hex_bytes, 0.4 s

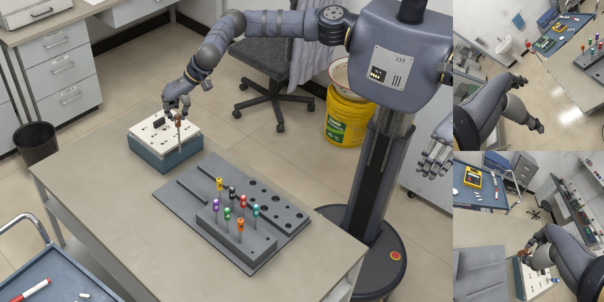R -152 957 1163, 0 100 0, -99 0 -17, 6, tips 15 31 125, 15 60 126, 7 44 65, -10 42 57, -22 42 52. L 492 802 825, 0 100 0, 75 0 67, 96, tips 15 12 123, 21 -106 124, 4 -106 125, -13 -107 122, -28 -104 102. Base. Camera 2143, 0 69 73, 100 0 0

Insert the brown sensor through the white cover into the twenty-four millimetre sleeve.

3C7A398747FD80F9F8FFF800800800800800800800800800800800800800800800800800800800800800000800800800800800800800800800800800800800800800800800800
